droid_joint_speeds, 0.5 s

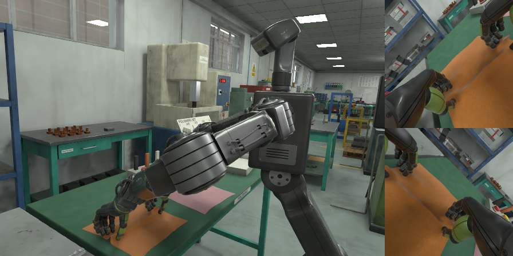R joints 65 -3 -102 90 -155 91 -75, 423 113 16, 7 -1 -100, 99 -8 7, 27, tips 15 28 124, 21 70 125, 4 71 125, -13 71 122, -27 73 109. L joints 70 69 -103 106 41 -25 42, 470 298 16, 8 -2 -100, -91 40 -8, 27, tips 15 -28 124, 21 -70 126, 4 -70 125, -12 -70 122, -27 -73 109. Torso joints 459. Base. Camera 46 900 472, 30 -94 -16, -95 -31 5

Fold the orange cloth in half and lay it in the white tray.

[-0.02, 0.03, 0.11, 0.00, 0.08, -0.02, -0.09, 0.75, 0.003, 0.004, 0.000, 0.000, -0.004, 0.000, 0.000, -0.004, 0.000, 0.000, -0.012, 0.000, 0.000, -0.010, 0.002, 0.14, -0.03, -0.09, -0.02, 0.29, -0.10, -0.20, 0.78, 0.000, -0.006, -0.002, 0.000, 0.006, -0.001, 0.000, 0.004, -0.002, 0.000, 0.012, 0.000, 0.000, 0.015, 0.000, -0.001, 0.000, 0.000, 0.000]
